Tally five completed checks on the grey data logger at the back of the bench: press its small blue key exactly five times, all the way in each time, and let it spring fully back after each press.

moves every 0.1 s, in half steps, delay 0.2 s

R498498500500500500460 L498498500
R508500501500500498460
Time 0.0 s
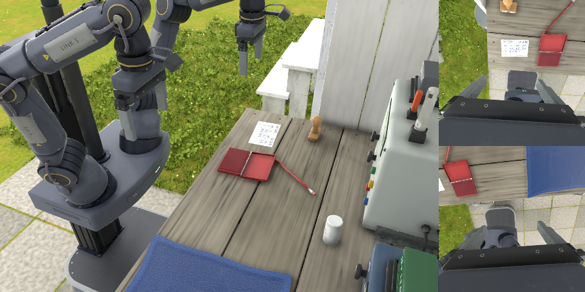C538 R459607409500600500459500409110e389581418 L520616494500600500459500409110e461585538

R523504502497500494460
R551512503494500489460 L498500502
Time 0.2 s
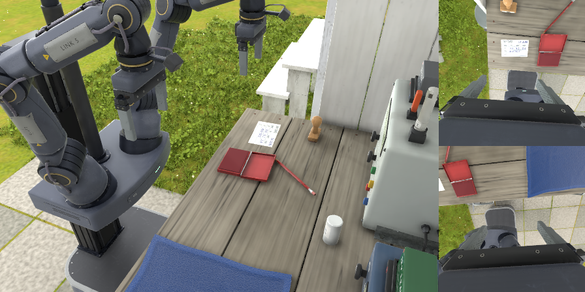C538 R459607409500600500459500409109e389581418 L520616494500600500459500409110e461585538

R580520506493500483460
R601524507492500479460
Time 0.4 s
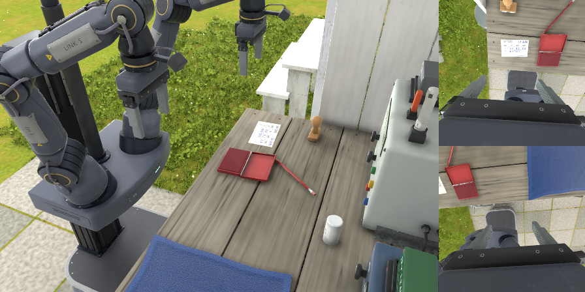C538 R463608409503600499459500409080e390582418 L520616494500600500459500409110e462585538

R609528506490500477460
R612530505488500476460
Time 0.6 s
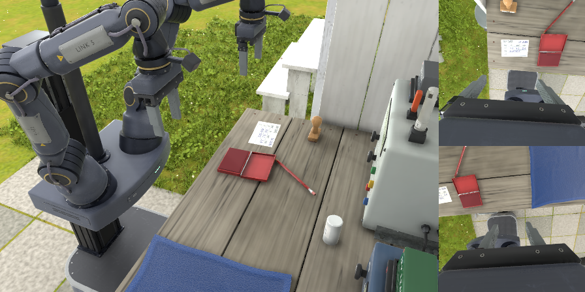C538 R473610409509600496459500409052e394582418 L520616494500600500459500409110e461585538

R611530505490500475470
R610530503490498475500
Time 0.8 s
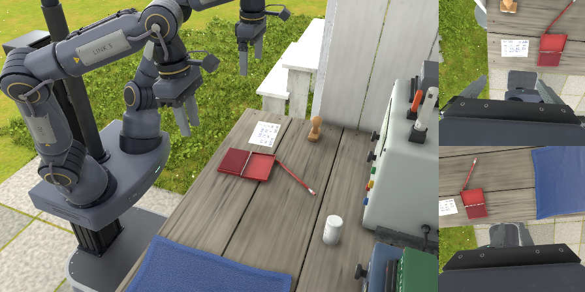C538 R488615410519598491459500409016e403583419 L520616494500600500459500409110e461585538

R612532503490500475500
R610532501490500475500
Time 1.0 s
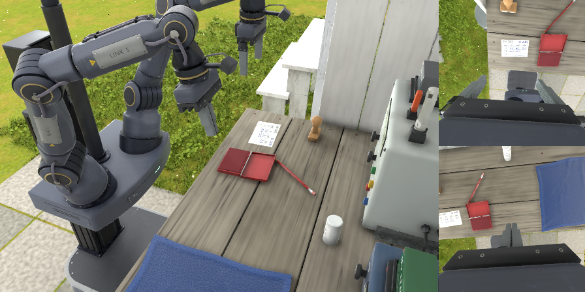C538 R496617410525596489459500409000e405584419 L520616494500600500459500409110e461585538

R610536501490500475500
R608536500490500475500
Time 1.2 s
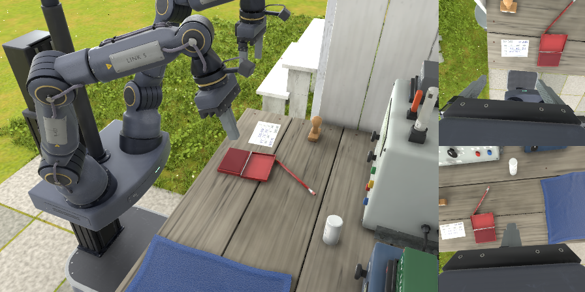C538 R511621411535593485459500409000e415586420 L520616494500600500459500409110e461585539

R609538497487500474500
R605540494490500475500
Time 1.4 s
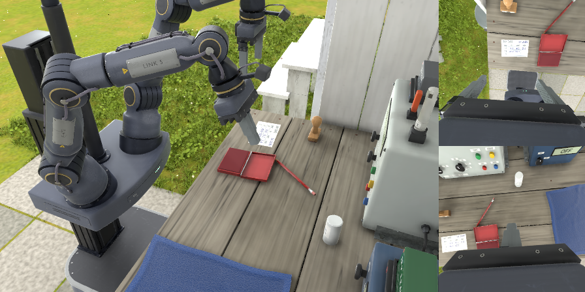C538 R520625411540590482459500409000e418587421 L520616494500600500459500409110e461585539

R606544494490500475500
R606544490490500475500
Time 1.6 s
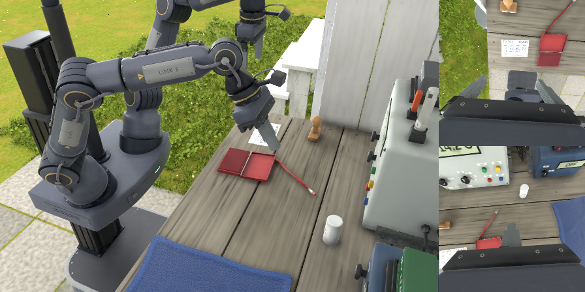C538 R531629410548585479459500409000e424590422 L520616494500600500459500409110e461585539

R602546488489500473500
R597548483488498476500
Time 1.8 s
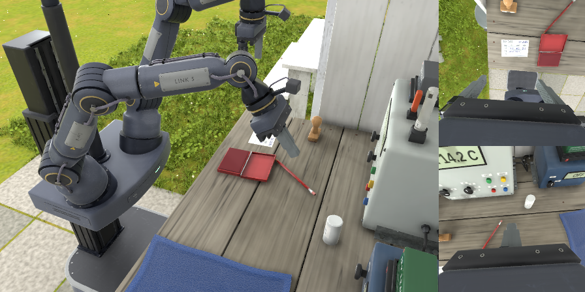C538 R542634410555580476460500409000e431594424 L520616494500600500459500409110e461585539

R590548482490498477500
R576544481490500479500
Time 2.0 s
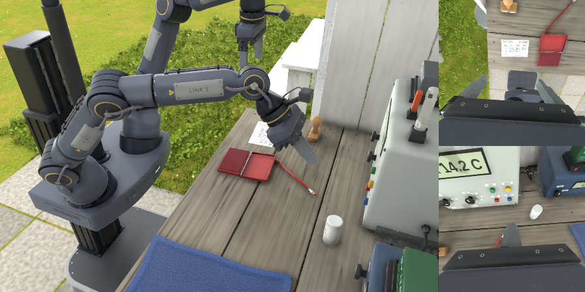C538 R553639409562574473460500408000e437598425 L520616494500600500459500409110e461585539

R560538482493500483500
R540526485494500487500
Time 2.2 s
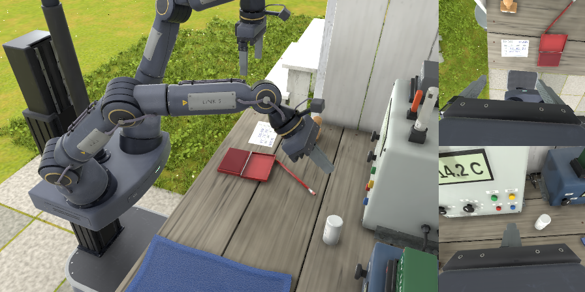C538 R564645406568567470460500408000e446606426 L520616494500600500459500409110e461585539

R524516488496500490500
R511506494
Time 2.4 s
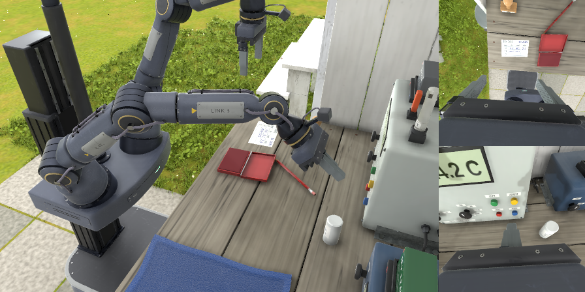C538 R569648405570564469460500408000e448609427 L520616494500600500459500409110e461585539

hold
hold
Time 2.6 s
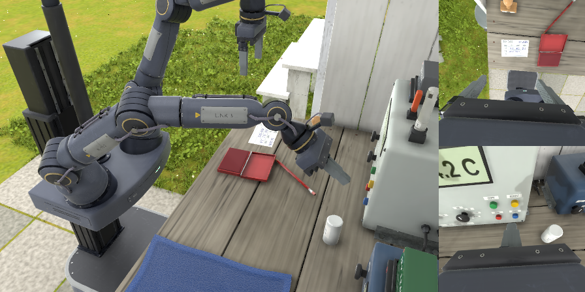C538 R571649404572562469460500408000e450611427 L520616494500600500459500409110e461585539

R496498501
hold
R498502498
R501510494
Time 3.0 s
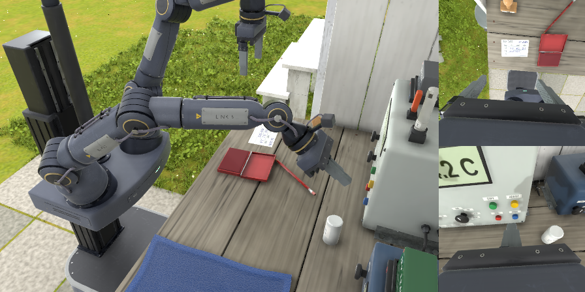C538 R571650404572562469460500408000e450611427 L520616494500600500459500409110e461585539

R506524489
R515538481
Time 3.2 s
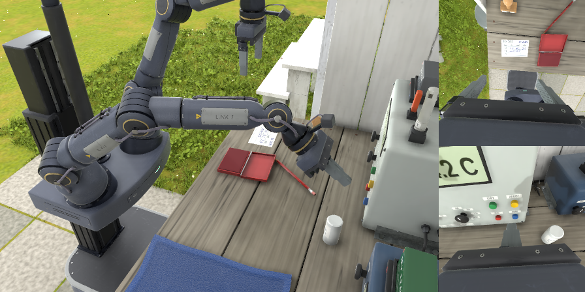C538 R571650404572562469460500408000e450611427 L520616494500600500459500409110e461585539

R523548478
R523536480
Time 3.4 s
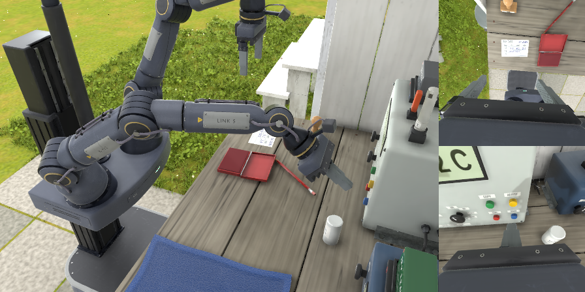C538 R573654402572562469460500408000e452615426 L520616494500600500459500409110e461585539

R520518486
R514504489
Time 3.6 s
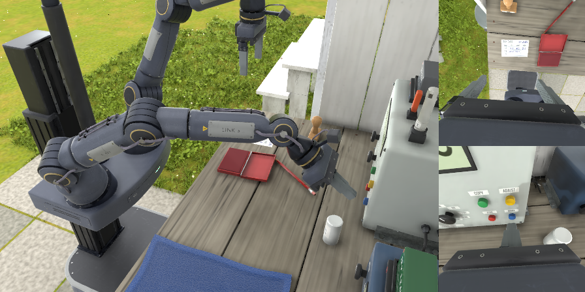C538 R575658400572562469460500408000e454617425 L520616494500600500459500409110e461585539

R511500492
R507498495
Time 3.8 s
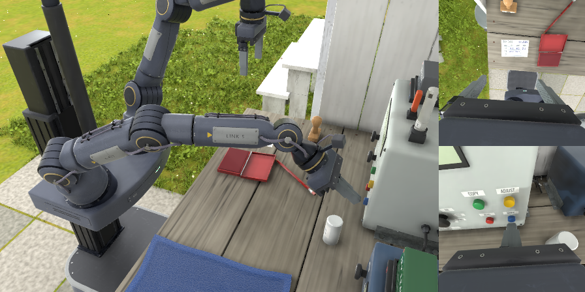C538 R577660399572562469460500408000e456622425 L520616494500600500459500409110e461585539

R506498497
R506498497
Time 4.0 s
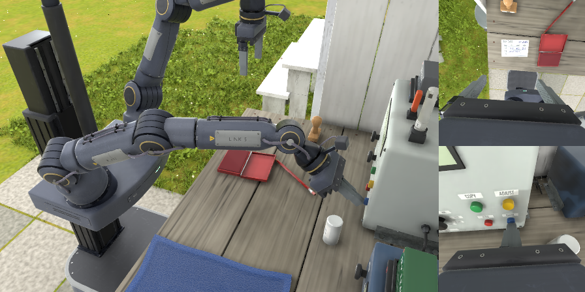C538 R579660398572562469460500408000e458625425 L520616494500600500459500409110e461585539

R506498497
hold
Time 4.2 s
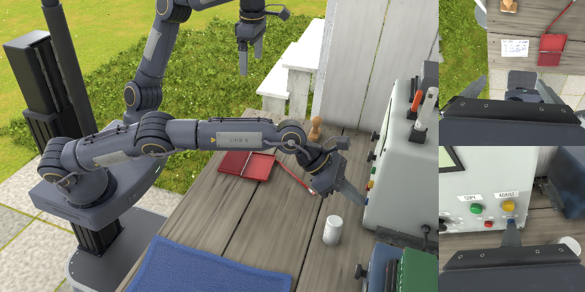C538 R579660398572562469460500408000e459626425 L520616494500600500459500409110e461585539

R506498497
hold
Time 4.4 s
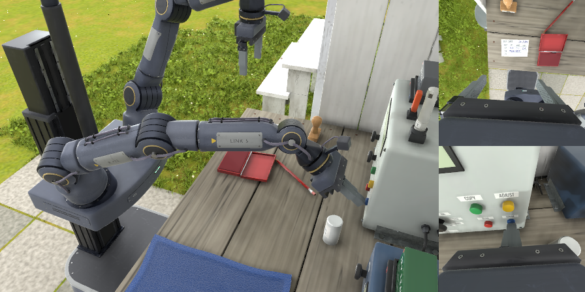C538 R579660398572562469460500408000e459628426 L520616494500600500459500409110e461585539

hold
R494498503
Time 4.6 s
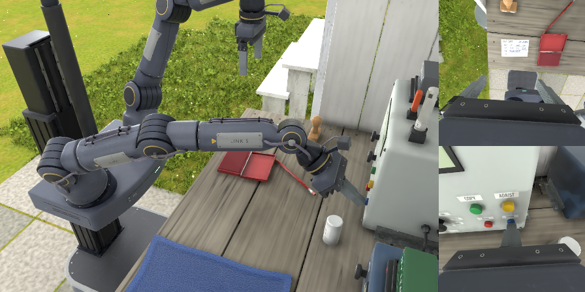C538 R579660398571563469460500408000e460628426 L520616494500600500459500409110e461585538

R485498507
R491498506
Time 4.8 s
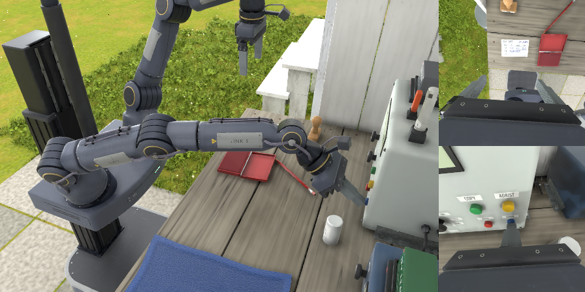C538 R579660398571563469460500408000e460628426 L520616494500600500459500409110e461585538

R502498500
R507498495
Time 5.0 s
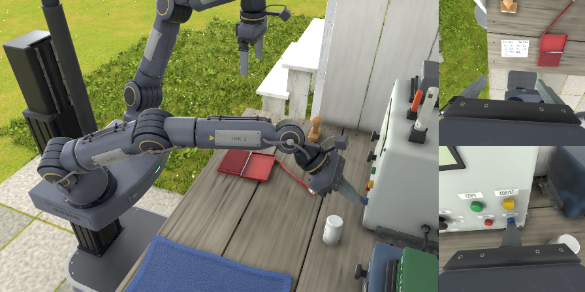C538 R578660398572562469460500408000e458624425 L520616494500600500459500409110e462585538

R507498495
R505498495
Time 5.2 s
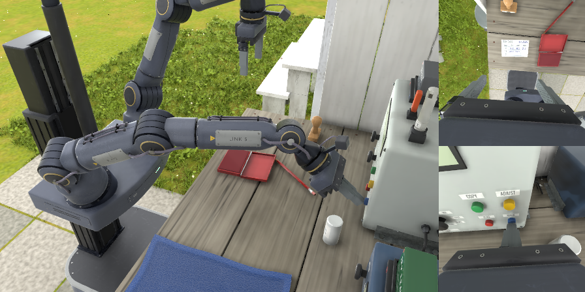C538 R579660398572562469460500408000e458625425 L520616494500600500459500409110e461585539

hold
R494498499
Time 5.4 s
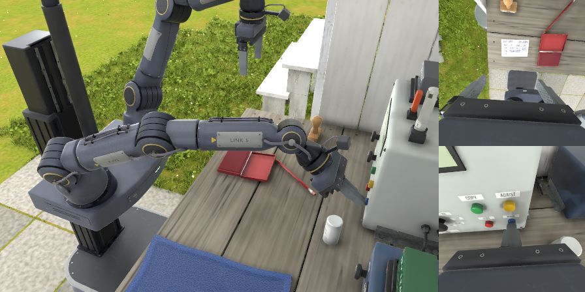C538 R579660398572562469460500408000e459627425 L520616494500600500459500409110e461585539

R485498505
R488498502
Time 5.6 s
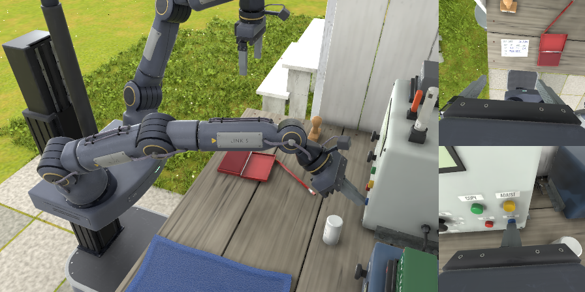C538 R579660398572562469460500408000e459627425 L520616494500600500459500409110e461585539

R502498498
R509498494
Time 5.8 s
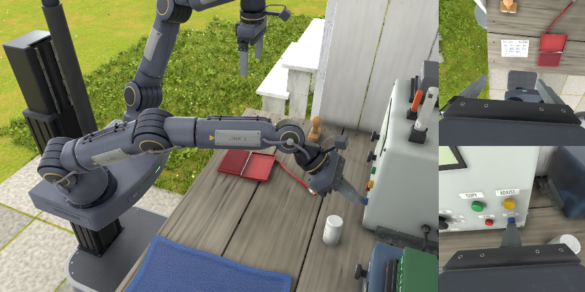C538 R578660398572562469460500408000e458624425 L520616494500600500459500409110e461585538

R507498495
R506498497
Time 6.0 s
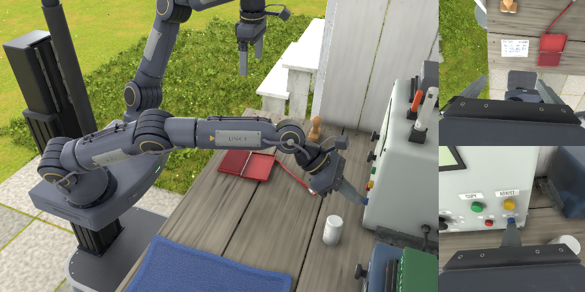C538 R579660398572562469460500408000e458625425 L520616494500600500459500409110e461585539

hold
R494498501
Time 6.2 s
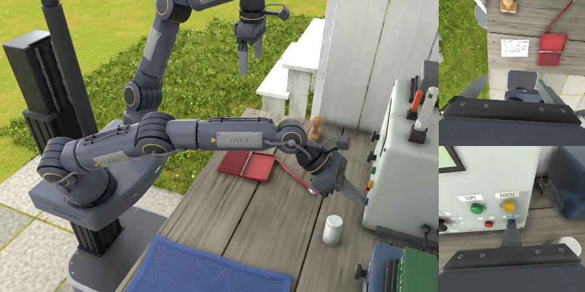C538 R579660398572562469460500408000e459628426 L520616494500600500459500409110e461585539

R485498505
R490498504
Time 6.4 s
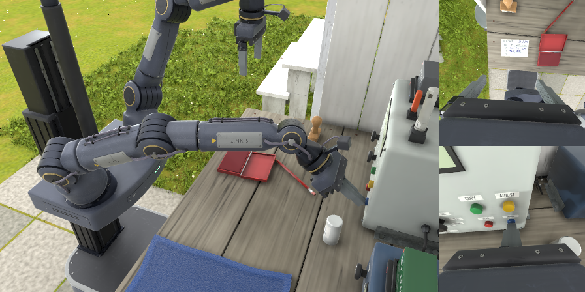C538 R579660398572562469460500408000e459627425 L520616494500600500459500409110e461585538

R502498498
R507498495
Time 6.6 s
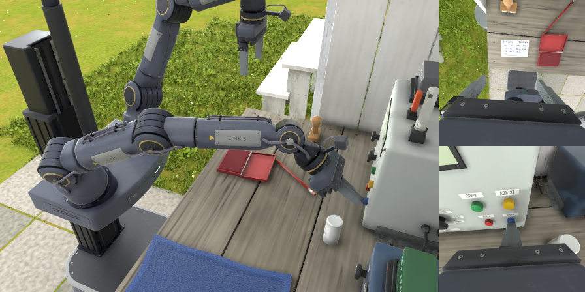C538 R578660398572562469460500408000e458624425 L520616494500600500459500409110e461585538

R507498495
R505498495
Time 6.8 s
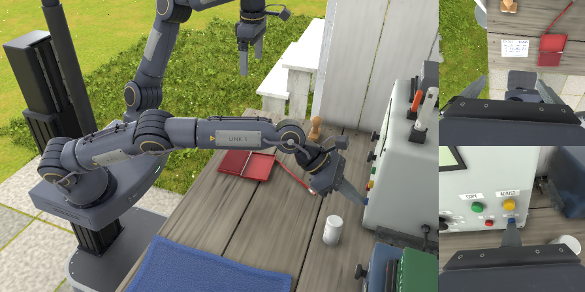C538 R579660398572562469460500408000e458625425 L520616494500600500459500409110e461585539

hold
R494498501
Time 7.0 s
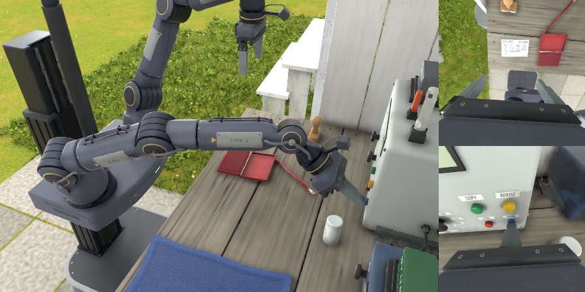C538 R579660398572562469460500408000e459628426 L520616494500600500459500409110e461585539

R485498505
R490498502
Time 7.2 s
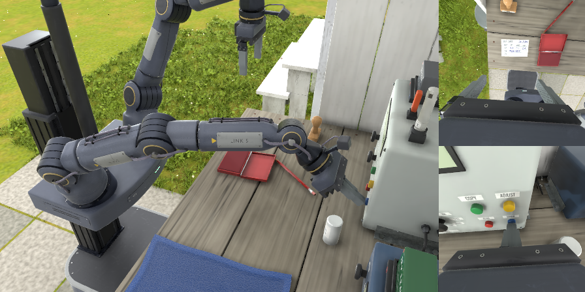C538 R579660398572562469460500408000e460628426 L520616494500600500459500409110e461585539

R502498498
R507500495
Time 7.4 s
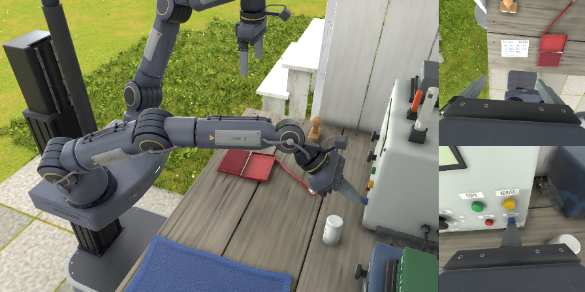C538 R578660398572562469460500408000e458624425 L520616494500600500459500409110e461585538

R505498495
R505498495
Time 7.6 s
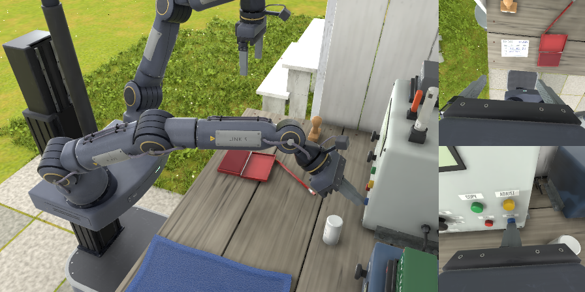C538 R579660398572562469460500408000e458625425 L520616494500600500459500409110e461585539

R507498495
hold
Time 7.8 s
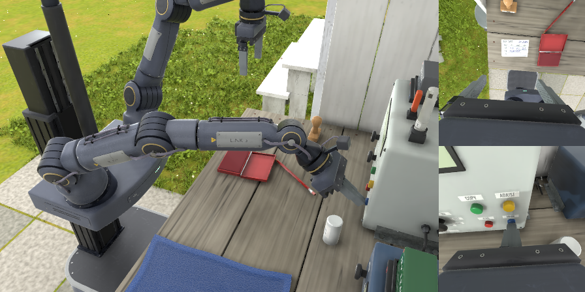C538 R579660398572562469460500408000e459627425 L520616494500600500459500409110e461585539

hold
hold
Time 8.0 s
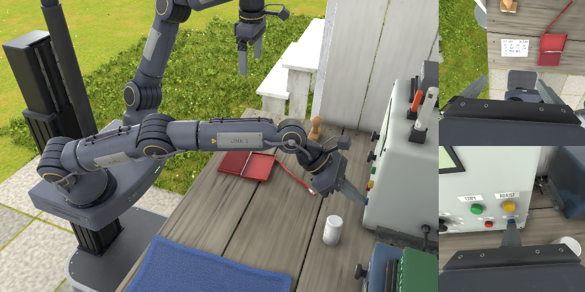C538 R579660398571563469460500408000e460628426 L519616494500600500459500409110e461585539

hold
R498498500
R487494504499500496540
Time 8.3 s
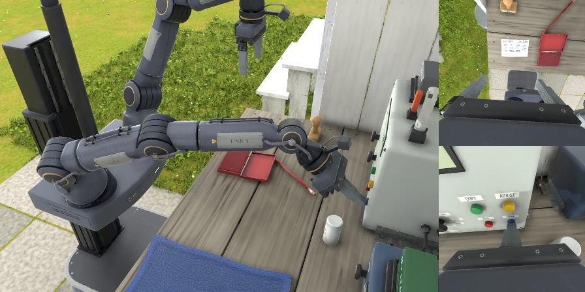C538 R579660398571563469460500408000e460629426 L520616494500600500459500409110e461585538

R462486517500500498540
R442474526500500498540e444408495
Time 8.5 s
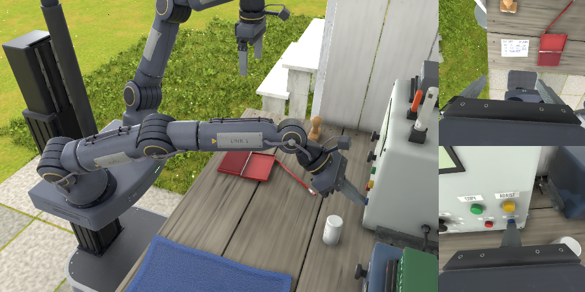C538 R579660398572562469460500408000e459628426 L520616494500600500459500409110e462585538

R424460531500500498540e433404499
R421450534500500500540
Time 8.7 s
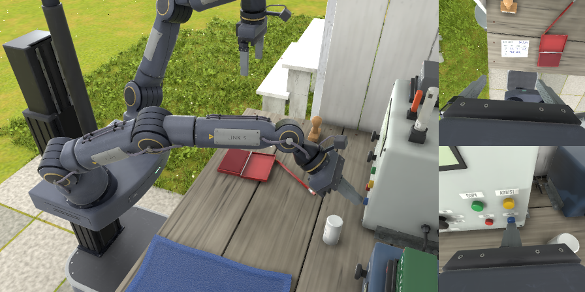C538 R577659399572562469460500408000e456620425 L520616494500600500459500409110e462585538

R422442532500500502540
R426438531500500502540
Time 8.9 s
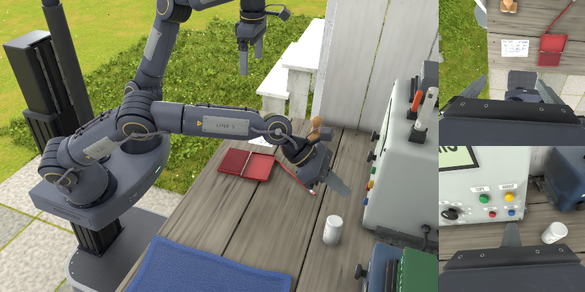C538 R569655402573561469460500408000e448610425 L520616494500600500459500409110e461585539

R434442528500500500540
R445448524500500500540
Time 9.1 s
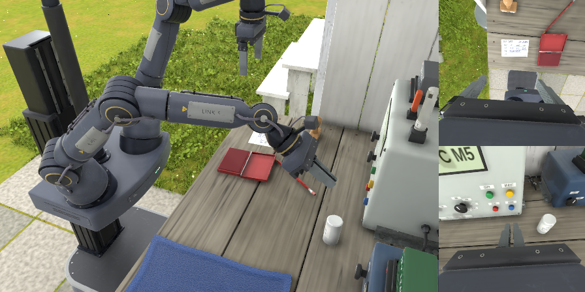C538 R561649406573561469460500408013e441601426 L520616494500600500459500409110e461585539

R462460517500500502540
R477476510500500502540
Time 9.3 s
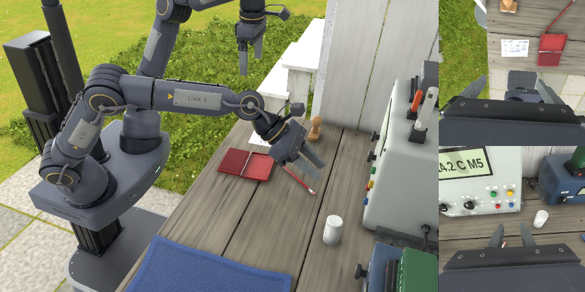C538 R554643409573561469460500408042e434595427 L520616494500600500459500409110e461585539

R489490506500500500539
R494494501
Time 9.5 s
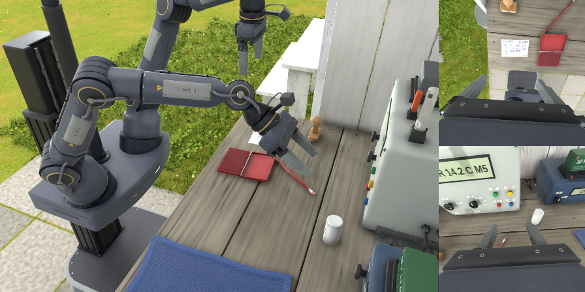C538 R549638411572561469460500408078e429591428 L520616494500600500459500409110e461585538

hold
hold
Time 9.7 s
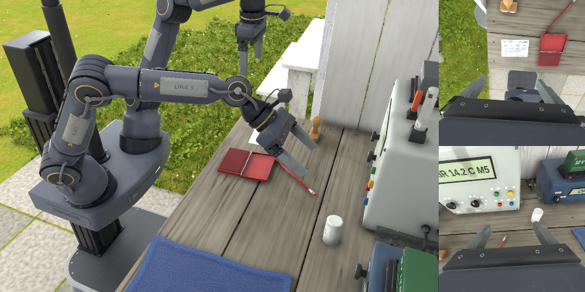C538 R549638411572561469460500408100e428591428 L520616494500600500459500409110e461585538

hold
hold
